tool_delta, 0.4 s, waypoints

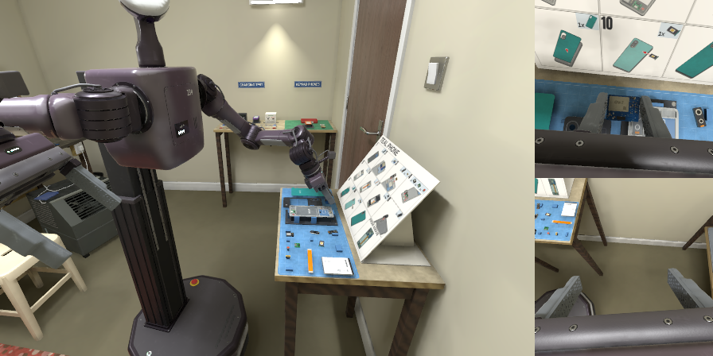R -229 182 266, 64 77 3, 8 -3 -100, 110. L 229 472 838, 55 83 -4, -7 0 -100, 41. Base. Camera 535, -1 42 91, 100 2 0

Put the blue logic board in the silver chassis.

R500500500 L483550485500500500497 B500500500
